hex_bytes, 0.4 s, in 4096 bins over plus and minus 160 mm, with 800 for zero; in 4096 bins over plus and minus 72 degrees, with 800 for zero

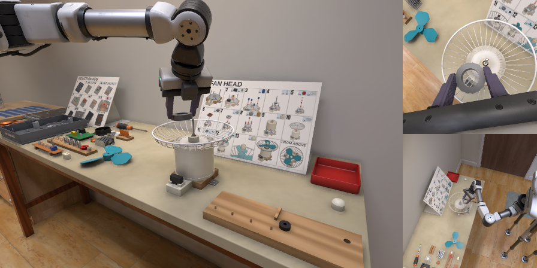R -54 124 550, -18 85 50, 94 0 34, 51. Base. Camera 1140, -1 32 95, 100 3 0

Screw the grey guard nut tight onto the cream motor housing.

7E29307D08E07E3682A16800800800
